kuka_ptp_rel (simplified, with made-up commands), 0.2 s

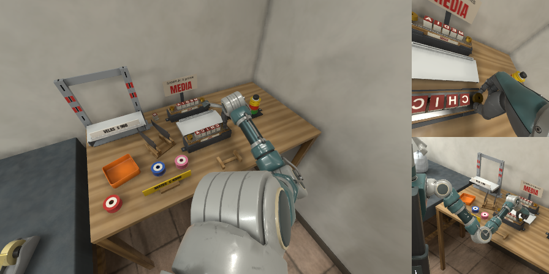R joints -29 35 64 97 25 -77 32, 186 -701 877, 2 1 -100, 22 -98 -1, 10, tips 14 30 124, 16 66 125, 7 45 62, -10 43 56, -22 42 51. Torso joints 724. Base. Head -72 47. Camera 75 -82 1445, 22 -65 -73, -95 -32 0

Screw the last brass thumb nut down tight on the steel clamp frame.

PTP_REL {A1 2.70, A2 0.20, A3 -1.85, A4 0.31, A5 -6.41, A6 -4.70, A7 8.73}
GRIP(0.0)
SET_thumb({thumb_x -1.5, thumb_y -9.8, thumb_z 3.0})
SET_index({index_x -1.0, index_y 10.2, index_z 3.1})
